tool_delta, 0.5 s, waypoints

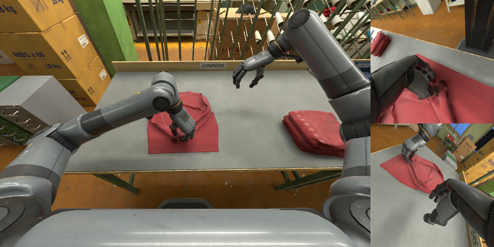R 267 336 471, 0 100 0, -100 0 7, 44, tips 17 17 124, 26 77 125, 6 77 125, -15 77 121. L -25 443 270, -23 97 10, -87 -25 43, 21, tips 17 -28 124, 25 -65 125, 6 -66 125, -14 -66 121. Base. Head 0 53. Camera 482, 0 80 60, 100 0 0

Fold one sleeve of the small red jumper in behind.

R500500500500500500501t500500500i500500500m500500500r500500500 L501490482502501498515t500510500i501489500m500490500r499490500 B500500500
